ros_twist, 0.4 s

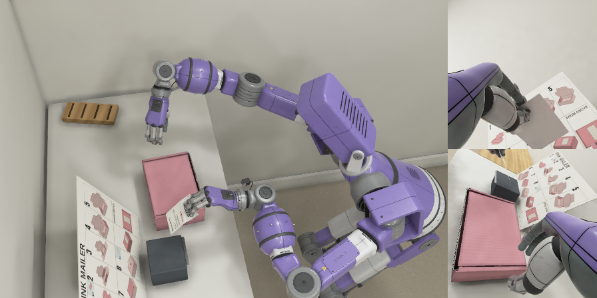R 650 -338 167, 1 3 -100, 50 87 4, 44, tips 15 17 124, 21 77 125, 4 76 125, -12 77 122. L 627 -13 191, 87 -4 -49, -49 3 -87, 0, tips 15 -43 123, 20 -53 125, 3 -52 125, -11 -44 119. Base. Camera 782 913 1559, -17 -62 -76, -97 26 1

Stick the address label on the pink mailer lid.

right_twist: {linear: {x: 0.003, y: -0.014, z: -0.018}, angular: {x: 0.00, y: 0.00, z: 0.00}}
right_gripper: {position: 0.044}
right_thumb: {thumb_x: 0.000, thumb_y: 0.000, thumb_z: 0.000}
right_index: {index_x: 0.000, index_y: 0.000, index_z: 0.000}
right_middle: {middle_x: 0.000, middle_y: 0.000, middle_z: 0.000}
right_ring: {ring_x: 0.000, ring_y: 0.000, ring_z: 0.000}
left_twist: {linear: {x: 0.015, y: -0.235, z: -0.013}, angular: {x: 0.00, y: -0.22, z: 0.04}}
left_gripper: {position: 0.001}
left_thumb: {thumb_x: -0.003, thumb_y: 0.002, thumb_z: 0.002}
left_index: {index_x: 0.000, index_y: 0.000, index_z: 0.000}
left_middle: {middle_x: 0.001, middle_y: 0.003, middle_z: -0.003}
left_ring: {ring_x: -0.001, ring_y: -0.003, ring_z: 0.000}
cmd_vel: {linear: {x: 0.000, y: 0.000}, angular: {z: 0.000}}
